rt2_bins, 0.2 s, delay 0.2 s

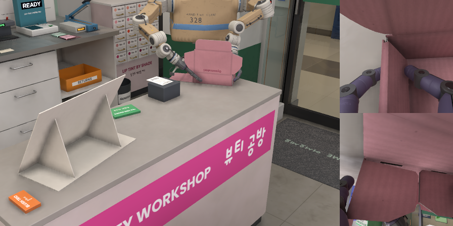R 496 -91 27, 3 80 -60, -100 1 -4, 126, tips 0 -68 148, 0 86 138. L 567 79 29, 66 -11 -74, -28 -95 -10, 19, tips 0 19 144, 0 -16 145. Base. Camera 2619 -376 775, -91 6 -41, 6 100 0

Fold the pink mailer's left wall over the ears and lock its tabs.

0 128 128 128 128 128 128 9 128 126 127 128 127 129 128 128 128 128 128 128 253 128 132 129 128 123 130 128 128 128
